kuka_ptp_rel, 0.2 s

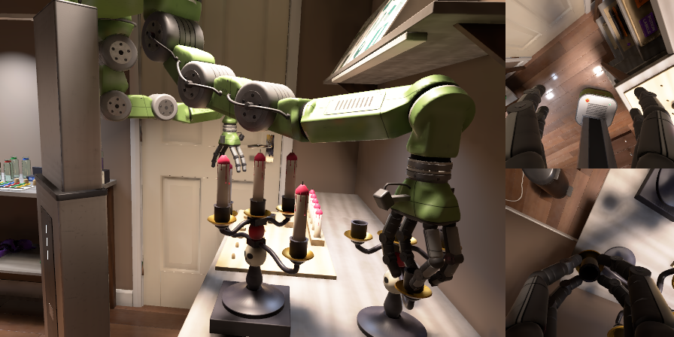R joints 80 49 15 34 42 -122 -110, 187 -792 976, 0 0 -100, 30 95 0, 22, tips 19 -19 147, 18 19 146, -18 19 147, -18 -20 147. L joints -2 -5 83 21 137 123 -121, 546 180 966, 0 0 -100, 17 -99 0, 126, tips 18 74 147, 18 -74 147, -18 -74 147, -18 74 147. Torso joints 786. Base. Camera -342 -1008 1217, 64 75 -17, 76 -65 4

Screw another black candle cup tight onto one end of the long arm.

R: PTP_REL {A1 0.13, A2 0.33, A3 -1.98, A4 2.45, A5 0.56, A6 -0.72, A7 -25.38}
R: GRIP(16.3)
R: SET_thumb({thumb_x 0.0, thumb_y 4.6, thumb_z 0.0})
R: SET_index({index_x 0.0, index_y -4.3, index_z -0.3})
R: SET_middle({middle_x 0.0, middle_y -5.9, middle_z 0.0})
R: SET_ring({ring_x 0.0, ring_y 5.9, ring_z -0.2})
